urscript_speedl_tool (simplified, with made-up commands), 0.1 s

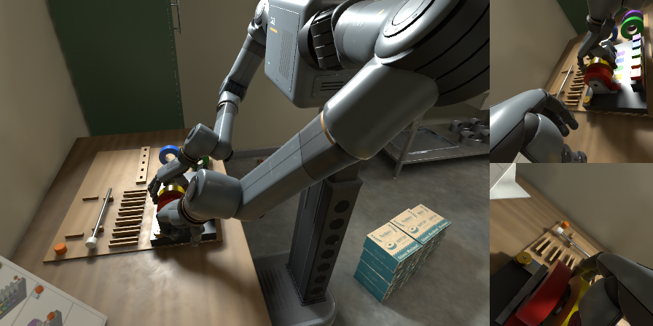R -215 580 657, 0 100 3, -99 0 -16, 85, tips 17 -4 123, 28 97 124, 6 97 125, -13 42 57. L -123 491 421, 0 100 0, 81 0 -58, 32, tips 17 -22 123, 26 -71 125, 6 -72 125, -13 -41 67. Base. Camera 673, 1 56 83, 100 -2 0

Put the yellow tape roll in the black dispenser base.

right: speedl(in_tool([0.000, 0.001, -0.010, 0.00, 0.00, 0.00]), a=5)
right: rq_move(30)
right: set_thumb([0.000, -0.024, -0.001])
right: set_index([0.000, 0.011, -0.010])
right: set_middle([0.000, 0.020, 0.000])
right: set_ring([0.000, 0.000, 0.000])
left: speedl(in_tool([0.000, 0.000, 0.000, 0.00, 0.00, 0.00]), a=5)
left: rq_move(168)
left: set_thumb([0.000, 0.000, 0.000])
left: set_index([0.000, 0.000, 0.000])
left: set_middle([0.000, 0.000, 0.000])
left: set_ring([0.000, 0.000, 0.000])
set_base([0.000, 0.000, 0.00])
